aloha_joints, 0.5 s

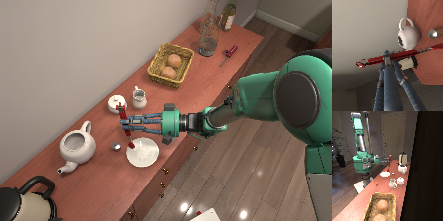R joints 16 -4 65 98 100 79 -92, 625 128 229, 49 86 -11, 29 -28 -92, 22. Torso joints 159. Camera 210 218 930, 47 -30 -83, -46 -89 6
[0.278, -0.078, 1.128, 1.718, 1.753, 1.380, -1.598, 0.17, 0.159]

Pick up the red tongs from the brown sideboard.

[0.284, -0.071, 1.162, 1.711, 1.755, 1.430, -1.679, 0.36, 0.159]
